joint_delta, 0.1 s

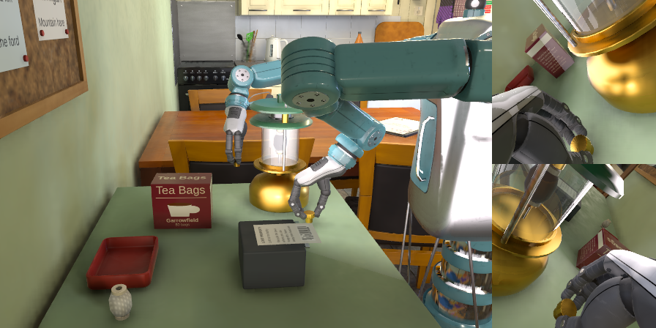R joints 91 19 -94 52 122 -63 -68, 597 -81 94, -1 0 -100, 0 100 0, 17, tips 15 30 124, 24 63 125, 6 63 125. L joints 100 14 -125 129 45 -92 145, 378 88 31, 0 0 -100, -94 -34 0, 17, tips 15 -31 124, 24 -62 126, 6 -63 125. Torso joints 275. Base. Camera 312 959 441, 23 -92 -32, -97 -24 0

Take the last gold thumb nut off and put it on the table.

R454490489487485568511485t504514496i498490497m500495498 L481505502493484493495485t502486496i498509498m500506498
